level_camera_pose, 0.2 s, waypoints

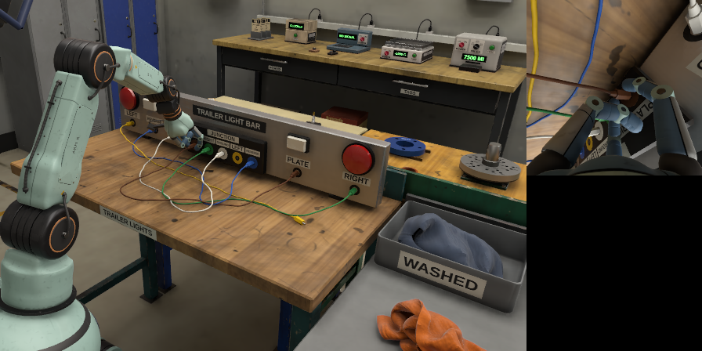R -224 578 1451, 26 88 39, 50 -47 73, 32, tips 0 28 99, 20 11 146, -19 11 146. Base. Camera 1485, 2 42 91, 100 -4 0
R444644613526588539550453573032t500500500i500500500m500500500 B500500500

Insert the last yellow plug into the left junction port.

R443643612526588539550453573033t500500501i500500501m500501501
